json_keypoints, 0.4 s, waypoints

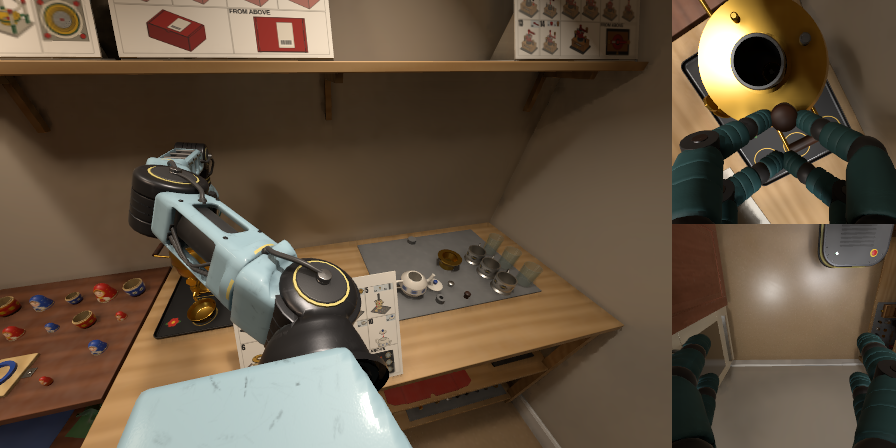R 328 -478 1268, 0 0 -100, 0 100 0, 112, tips 19 -66 131, 19 66 131, -19 66 131, -19 -66 131. L -213 748 1103, -16 9 -98, 51 86 0, 15, tips 19 15 130, 19 -15 131, -19 -6 127, -19 5 127. Base. Head 78 36. Camera 67 86 1518, 17 79 -59, 98 -21 0
{"right": {"points": [328.5, -477.9, 1387.7, 328.4, -543.6, 1267.6, 328.6, -411.9, 1267.8], "thumb": [18.6, -65.9, 131.2], "index": [18.6, 65.7, 131.2], "middle": [-18.6, 65.7, 131.2], "ring": [-18.6, -65.7, 131.2]}, "left": {"points": [-194.3, 736.9, 1220.8, -204.5, 763.0, 1102.8, -222.0, 733.2, 1102.8], "thumb": [18.6, 15.3, 130.5], "index": [18.6, -15.5, 131.0], "middle": [-18.6, -5.5, 126.9], "ring": [-18.6, 5.1, 127.0]}, "base": [0.0, 0.0, 0.000], "head": [1.362, 0.625]}

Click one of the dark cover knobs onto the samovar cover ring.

{"right": {"points": [328.7, -477.2, 1387.8, 328.6, -543.0, 1267.8, 328.8, -411.3, 1267.8]}, "left": {"points": [-193.3, 737.5, 1202.5, -207.7, 757.4, 1084.6, -217.8, 740.2, 1084.7], "thumb": [18.6, -4.9, 121.4], "index": [18.6, 16.6, 112.5], "middle": [-18.6, 12.7, 115.8], "ring": [-18.6, -13.0, 115.9]}, "base": [0.2, -0.1, 0.000]}
